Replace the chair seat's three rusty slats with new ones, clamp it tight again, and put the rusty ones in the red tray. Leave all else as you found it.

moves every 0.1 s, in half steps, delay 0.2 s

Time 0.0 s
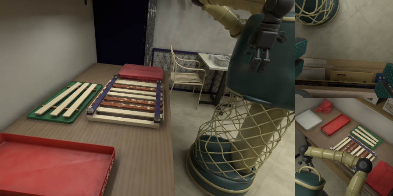C529 R614543412500600500468500405112e575471525

hold
R493502512
R482506531
R469508557
R457512580
R449514592
R447514596
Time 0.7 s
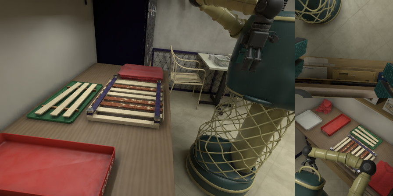C529 R608545423500600500468500405112e573473538

R445514597
R446514599
R446516599
R447516596
R445516597
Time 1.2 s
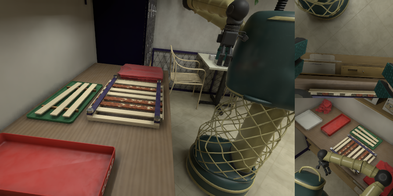C529 R595548447500600499468499405112e571477562

R446514599
R446514599
R446516599
R447514596
R446514595
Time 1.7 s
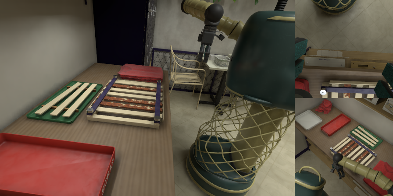C529 R578553476500600499468499405112e577485597

R447516596
R445516597e538530585
R445514597e541530581
R445514597e543526575
R447514596e545526571
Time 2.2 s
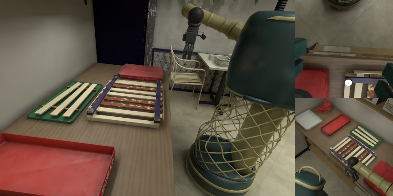C529 R565557500500600499468499405112e585491617

R447514596
R450516590
R454514582
R463510566
R470506549
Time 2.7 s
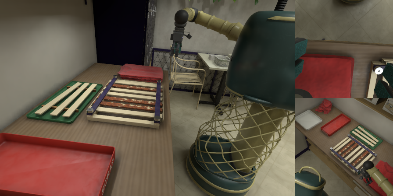C529 R551561526500600499468499405112e597498635

R483504528
R492502510
hold
hold
R502498499
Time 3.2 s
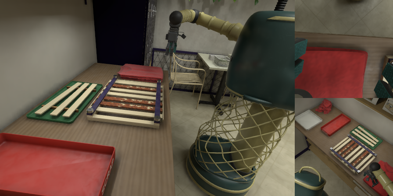C529 R546562535500600500468500405112e602500642

hold
hold
R501498497
hold
hold
hold
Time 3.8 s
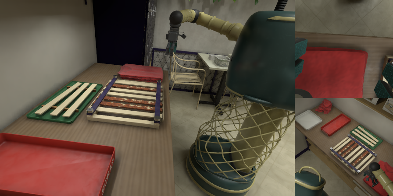C529 R546562535500600500468500405112e602500641

B500500502
B500500506
B500500512
B500500518
B500500525
B500500531
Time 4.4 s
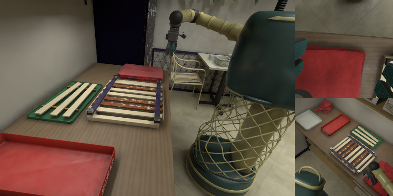C529 R545562531500600500471500404112e597500639

B500500536
B500500541
R501500497 B500500547
B500500553
R499500496 B500500557
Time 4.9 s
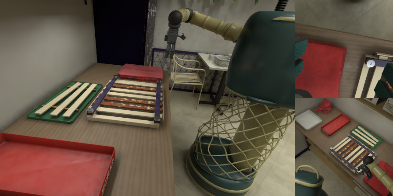C529 R541562515500600500481500402112e582500628

B500500561
B500500565
B500500570
B500500574
B500500576
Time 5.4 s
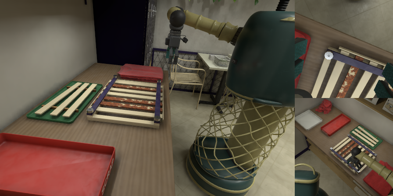C529 R540562482500600500503500400112e555500601

B500500578
B500500581
B500500584
R501500497 B500500585
B500500586
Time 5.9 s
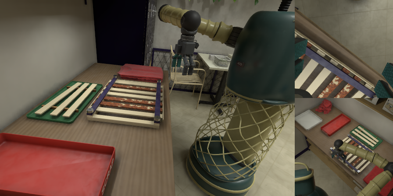C529 R549562439500600500532500405112e529500558

B500500585
B500500586
B500500586
B500500586
B500500583
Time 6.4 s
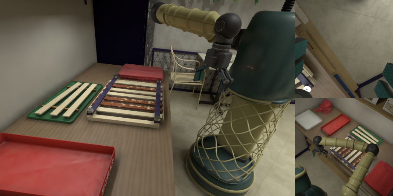C529 R573562397500600500560500420112e517500504

B500500583
B500500581
B500500578
B500500575
B500500572
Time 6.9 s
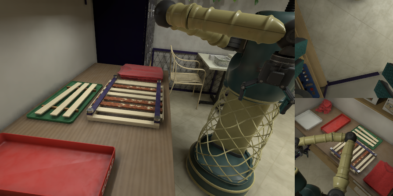C529 R608562366500600500582500443112e521500450

B500500568
B500500563
B500500559
B500500555
B500500550
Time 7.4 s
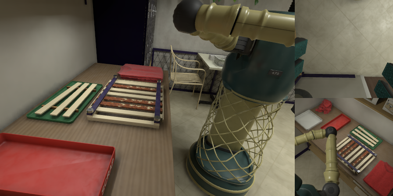C529 R647562348500600500595500468112e542500401

R498498501 B500500545
B500500539
B500500533
B500500527
B500500522
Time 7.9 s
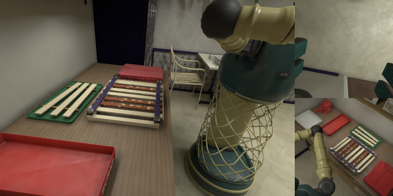C529 R672562343500600500599500485112e558500378

R498500501 B500500516
B500500509
R498500501 B501500504
B506500501
B515500500
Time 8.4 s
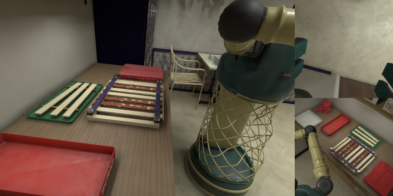C529 R681562342500600500600500491112e564500372

B526500499
B536500499
B544500499
B551500500
B558500500
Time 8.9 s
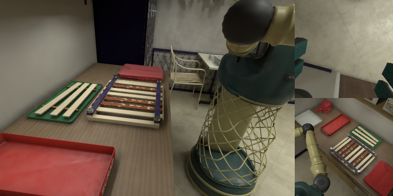C529 R680562329500600500600500491112e563500356

B562500500
B565500500
B565500500
B563500500
B560500500
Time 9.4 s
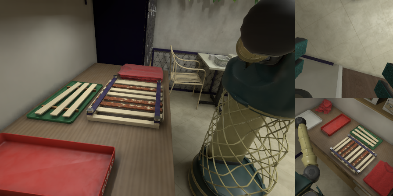C529 R677562297500600500600500491112e560500324

B555500500
B549500500
B541500500
B532500500
B521500500
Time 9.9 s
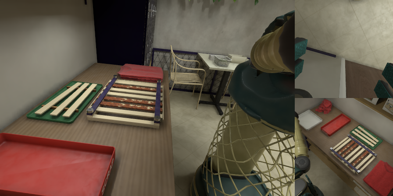C529 R674562267500600500600500491112e557500296

B510500500
B503500496
B500500487
B500500475
R497500499 B500500463
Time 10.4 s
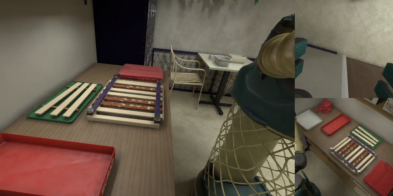C529 R672562260500600500600500490112e555500292

R496500501 B499500452
B499500443
R499498503 B500500435
B500500428
B500500424
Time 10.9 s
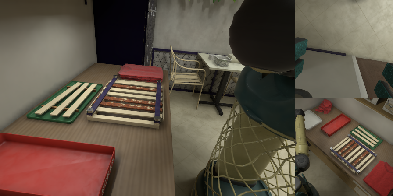C529 R647562264500600500596500474112e535500318

R499498503 B500500422
B500500421
B500500423
B500500428
R502500499 B500500433
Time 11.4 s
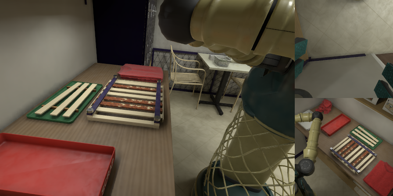C529 R610562278500600500586500450112e517500355

B500500441
B500500450
B500500460
R503500498 B500500472
B500500485
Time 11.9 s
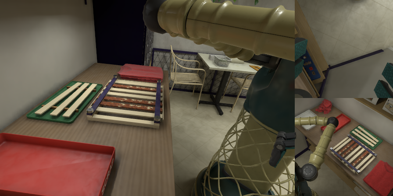C529 R581562298500600500572500431112e509500395

R504500495
hold
hold
hold
R487504521500516500478 B500500500
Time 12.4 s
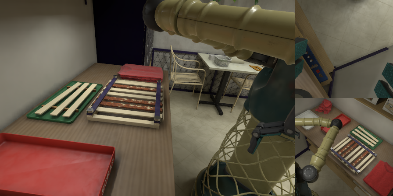C529 R576562303500600500568500427112e509500404

R471508543500532500500
R455512569500540500500
R445514583500540500500
R441516591500538500500e481518614
R441518591502538499500e486520615
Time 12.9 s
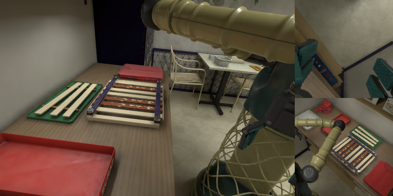C529 R570563312500600500553500415090e506500414

R441520591502538499500e492522617
R441520591501538502500e498522618
R441520591501538502500
R441522591503538501500
R441526588502538499500
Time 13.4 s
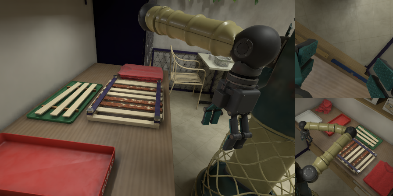C529 R554568336500600499520499402090e503505446

R441526588502540499500
R442528590503540501500e525536609
R443528587501538502500
R443532587501538502500
R443530587501538502500
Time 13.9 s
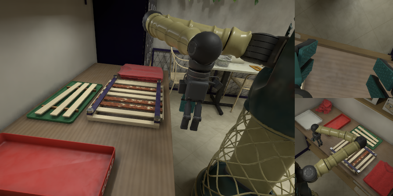C529 R538575361501600500483500402090e508512478

R447528582501538502500
R452526571501538502500
R462522555503538501500
R475514538502536499500
R487506521500522500500
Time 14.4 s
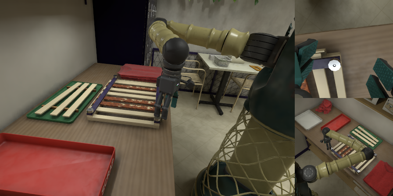C529 R522584385500600499446500416090e521520506

hold
R502500499501500502500
hold
R501502497500500500460
R496512498500500500460
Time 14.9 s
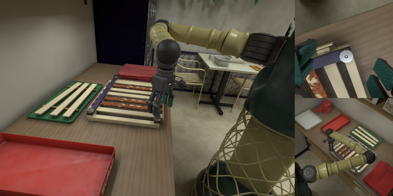C529 R519586389500600500435500424090e522521509

R492528496501500502460
R492538496501500502466
R496538498500500500500
R500530500
R502522499500500500482
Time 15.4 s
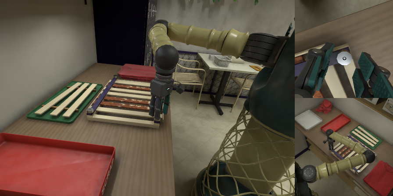C529 R518591388500600500435500424038e521522508

R501512497
R502504499500492500500
R502502499500456500500e501508504
R502502499500418500500
R502502499500400500500
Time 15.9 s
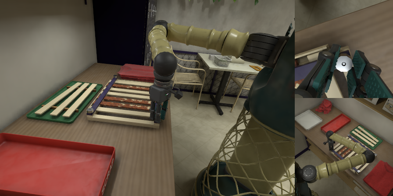C529 R517596388500600500440500420024e521523507

R502502499500398500500
R502502499500396500500
R502502499502396499500
R502502499502396499500
R502502499500396500500e500506500
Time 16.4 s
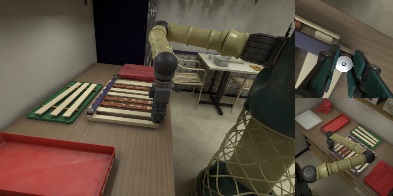C529 R517596388499600500526500404024e521523507

R502502499499410498512
R502502499499446498500
R502502499500492500500
R500500500501546502500
R502500499500584500500
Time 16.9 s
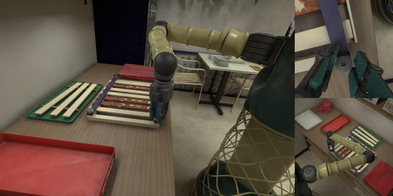C529 R517596388500600500583500444036e521523508

R502500499500598500500
R500498500500600500500
R500498500500600500500
R502498499500600500500e499508498
R502498499500600500500
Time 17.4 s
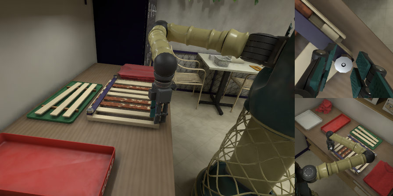C529 R517596388500600500518500402036e521523507

R500500500500600500500
R500500500499600503500
R502500499499600503500
R502498499500600500500
R502498499500600500500
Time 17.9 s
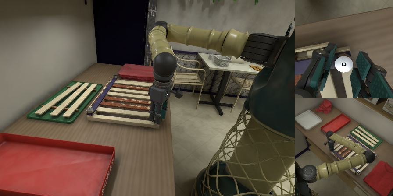C529 R517597388499600500431500428036e521523507

R502500499500602500500
R502500499500600500500e501506504
R500498500500600500500
R500500500501600502500
R502500499499600503500
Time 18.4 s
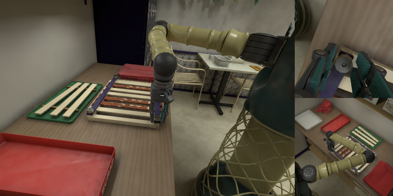C529 R518596388500600500401500513036e521524507

R502500499498600501500
R502498499500600500500
R500498500500600500500
R499500498500600500500e499506503
R502500499500602500500
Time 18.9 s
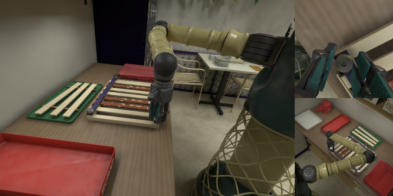C529 R518596388500600500444500583036e521523507

R503500501501600502500
R502498499501600502500
R502498499500600500500
R502500499498596501485
R500500500498566501500
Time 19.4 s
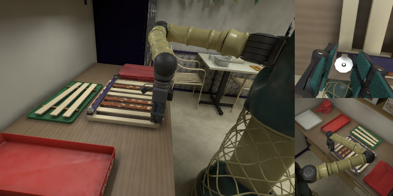C529 R517596388500600501543500590036e521523507

R500498500500522500500
R502498499502470499500
R502498499502426499500e498504497
R502498499500402500500
R502498499500398500500
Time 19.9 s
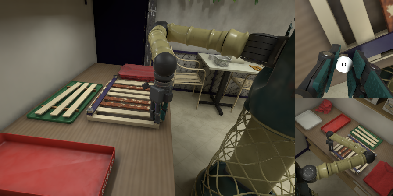C529 R517597388500600500566500575024e521523507

R502498499500398500500
R502498499500398500500
R502498499500398500500
R502498499500400500500e500506500
R502498499500400500500
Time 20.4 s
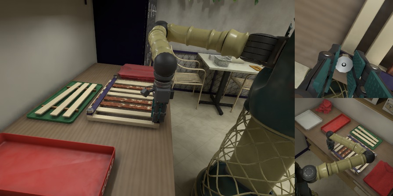C529 R517596388500600500479500598023e521523507

R502498499502398499500
R502500499502398499500
R502500499500398500500
R502500499499398498500
R502500499501398497500
